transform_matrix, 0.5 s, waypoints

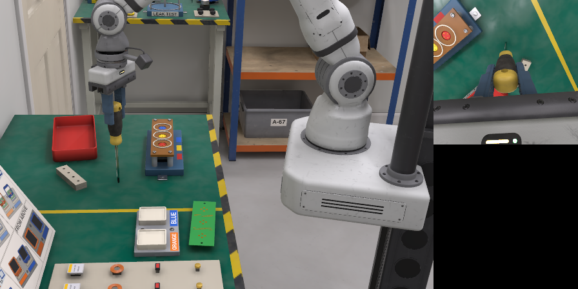R 554 152 176, 0 0 -100, 25 97 0, 31. Base. Camera 135 1241 691, 15 -88 -45, -98 -19 4
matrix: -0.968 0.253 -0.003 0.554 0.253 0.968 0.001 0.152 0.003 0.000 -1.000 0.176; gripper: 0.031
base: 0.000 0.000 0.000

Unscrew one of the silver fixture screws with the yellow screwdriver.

matrix: -0.937 0.349 -0.016 0.546 0.349 0.937 0.009 0.141 0.018 0.003 -1.000 0.246; gripper: 0.000
